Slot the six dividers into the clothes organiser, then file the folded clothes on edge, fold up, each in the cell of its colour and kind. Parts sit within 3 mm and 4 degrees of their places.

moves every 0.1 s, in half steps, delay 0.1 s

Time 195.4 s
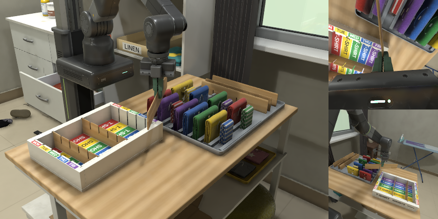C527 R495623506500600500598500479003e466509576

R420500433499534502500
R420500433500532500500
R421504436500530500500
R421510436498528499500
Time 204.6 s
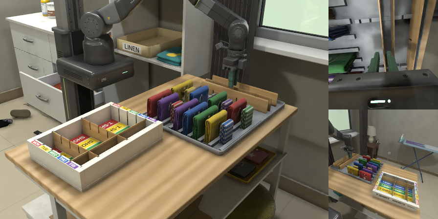C527 R574644578500600500566500575018e509528612

R498530499
R497512501
hold
R498498499
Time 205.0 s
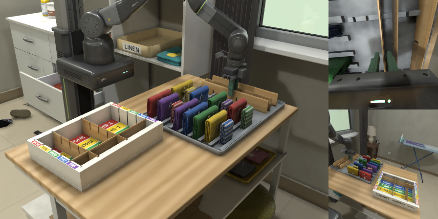C527 R575652578500600500566500575018e512533611

R498498499
R498498499500500500482
hold
hold
hold
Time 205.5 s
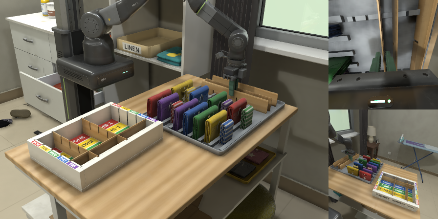C527 R575652578500600500566500575012e512533611

hold
hold
R498480499
R498456499
R497426501
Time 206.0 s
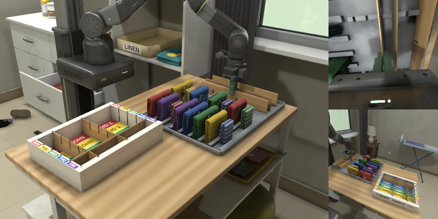C527 R575651578500600500566500575003e512532611

R494408499
R484402491500496500500
R470410478500490500500
R446438459500484500500
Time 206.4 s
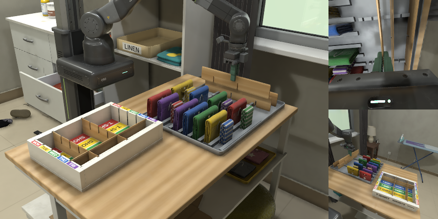C527 R574633577500600500565500576003e505522613

R424466444500480500500
R414484437500478500500
R412490436500474500500
R412494436499472502500
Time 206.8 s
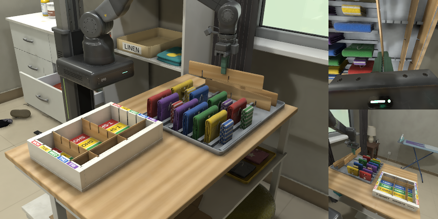C527 R559624566501600500553500585003e494513608

R412496436499470502500
R412498436499468502500
R412498436500466500500
R414498437500464500500
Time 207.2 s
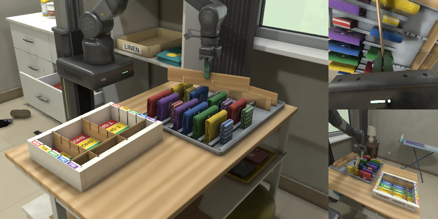C527 R541623552500600500533500595003e485508601

R414498437500464500500
R416498438499464502500
R416500438499464502500
R418498439498464499500
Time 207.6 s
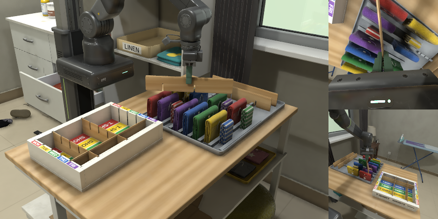C527 R522623538500600501506499600003e477505593

R417498440498464499500
R417498440499464502500
R418498439499464502500
R416498438500462500500
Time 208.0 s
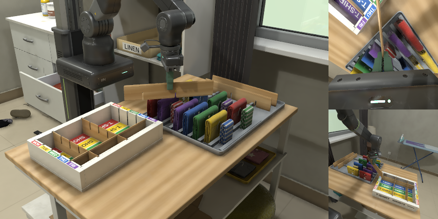C527 R504623524500600500478500598003e469505585

R415498440500464500500
R415498440500466500500
R416498438497466501500
R414500437497466501500
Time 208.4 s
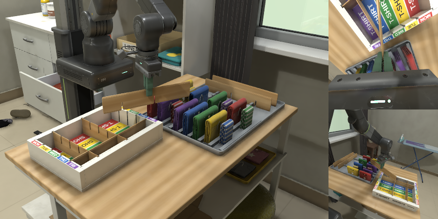C527 R486623510500600501453499588003e461506577

R414500437500468500500
R413504439500472500500
R415510440500474500500
R420520442497476501500
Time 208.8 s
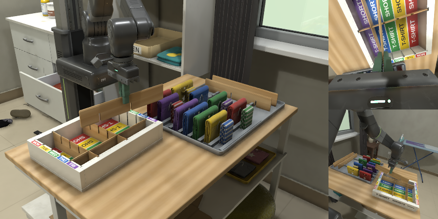C527 R467624495500600501433500574003e453510568

R429532448497480501500
R452536464499486502500
R477534483500492500500
R493520497498496499500
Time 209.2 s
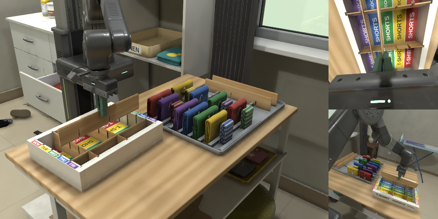C527 R452630484500600501423500563003e447517558

hold
hold
hold
hold
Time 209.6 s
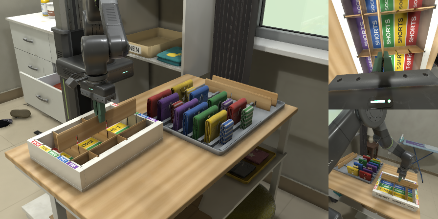C527 R451633483500600500422500562003e446518557

hold
R500498504
R502498505
R502498505
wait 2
R501504503
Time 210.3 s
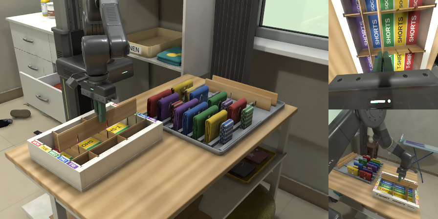C527 R452633483500600500422500562003e447518557

R501512503
R501514503
R501512503
R501506503
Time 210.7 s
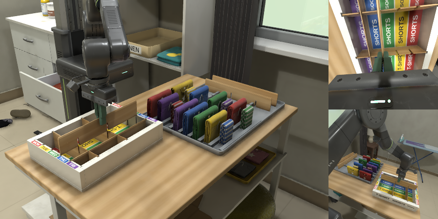C527 R452636483500600500422500562003e447519556

hold
R499498502
hold
R499500502
R499514502
R499532502
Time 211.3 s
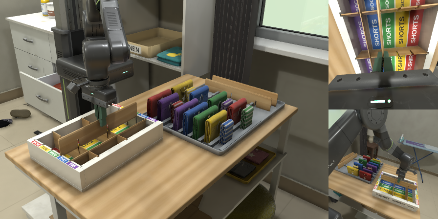C527 R452637483500600500422500562003e447520556

R499546502
R499550502
R500542504
R501528503500500500515
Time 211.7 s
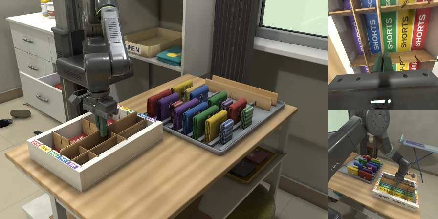C527 R452648483500600500422500562003e448525552

R499514502
hold
hold
hold
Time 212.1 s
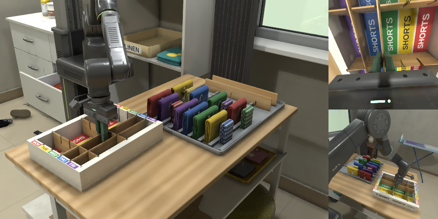C527 R452650483500600500422500562017e449527550

hold
hold
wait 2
R501480503
R502458505
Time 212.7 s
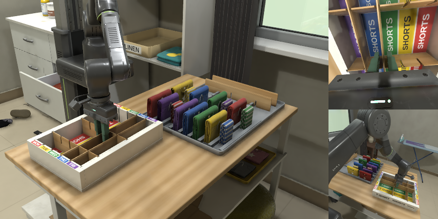C527 R452650483500600500422500562018e449527550

R513434516500506500500
R528422532500514500500
R550434552500518500500
R565456567500522500500
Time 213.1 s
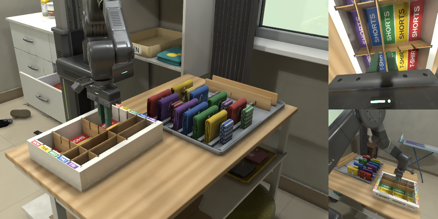C527 R456636488500600500426500567018e449519557

R572474575500524500500
R574482575500526500500
R574490577500530500500
R574496577500532500500
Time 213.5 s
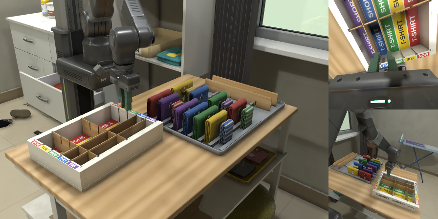C527 R472631504500600499440500580018e455510569

R574498577503532499500
R575500578503532499500
R575498578500534500500
R574498577500536500500
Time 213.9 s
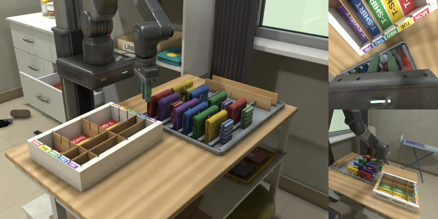C527 R488631520500600500462500592018e463506579

R574498577501536498500
R574498577501536498500
R572498575500536500500
R572500575500538500500
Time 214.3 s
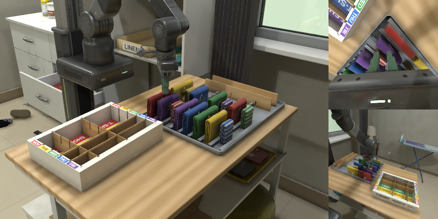C527 R504631537500600500488500599018e470503589

R574500575501538498500
R574498575501536498500
R572498576501536498500
R572500576500536500500
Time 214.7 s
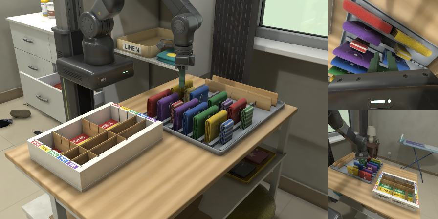C527 R521631554500600500516500599018e478503599

R574500575500534500500
R574498575501532498500
R572498575501530498500
R572498576503530499500
